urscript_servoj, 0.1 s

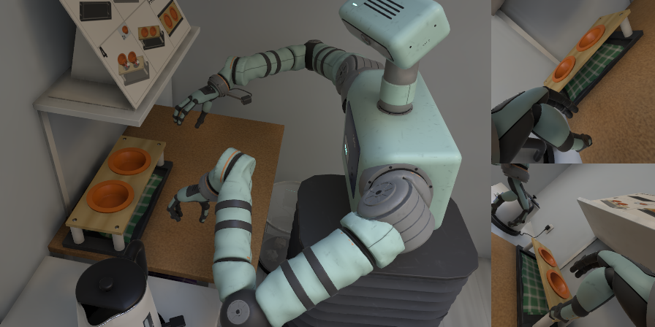R joints 24 74 -19 122 84 -30 4, 490 -213 988, 40 36 -85, 59 61 53, 60, tips 13 2 105, 18 75 105, 3 75 106. L joints 56 37 -50 126 74 -125 113, 443 66 923, 0 0 -100, -99 12 0, 40, tips 12 -13 105, 18 -66 106, 3 -66 106. Torso joints 237. Base. Camera 331 772 1692, 0 -77 -64, -100 -6 7
servoj([0.4103, 1.2835, -0.3354, 2.1348, 1.4641, -0.5225, 0.0719]) # right
rq_move(64) # right
set_thumb([0.013, 0.002, 0.105]) # right
set_index([0.018, 0.075, 0.105]) # right
set_middle([0.003, 0.075, 0.106]) # right
servoj([0.9743, 0.6465, -0.8675, 2.1931, 1.2939, -2.1829, 1.9704]) # left
rq_move(128) # left
set_thumb([0.012, -0.013, 0.105]) # left
set_index([0.018, -0.066, 0.106]) # left
set_middle([0.003, -0.066, 0.106]) # left
set_torso([0.237])
set_base([0.000, 0.000, 0.0000])

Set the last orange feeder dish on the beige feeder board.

servoj([0.1504, 1.3824, -0.2203, 2.2388, 1.4834, -0.3746, -0.0406]) # right
rq_move(65) # right
set_middle([0.003, 0.076, 0.106]) # right
servoj([0.9739, 0.6460, -0.8680, 2.1916, 1.2924, -2.1821, 1.9692]) # left
rq_move(127) # left
set_thumb([0.013, -0.012, 0.105]) # left
set_base([0.000, 0.000, 0.0003])
